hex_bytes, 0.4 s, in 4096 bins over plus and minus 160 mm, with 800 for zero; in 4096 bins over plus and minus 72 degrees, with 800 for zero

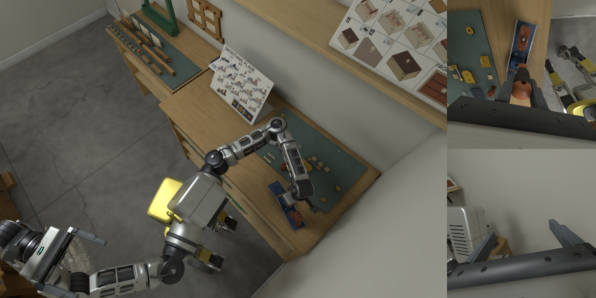R -368 638 31, 92 24 -31, -30 -7 -95, 110. L 223 1129 329, -4 99 10, -90 1 -44, 31. Base. Camera 1321, -6 88 46, 100 7 0

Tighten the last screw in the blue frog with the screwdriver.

80080080080080080000080980E7FE7627EF29EFEE800800800
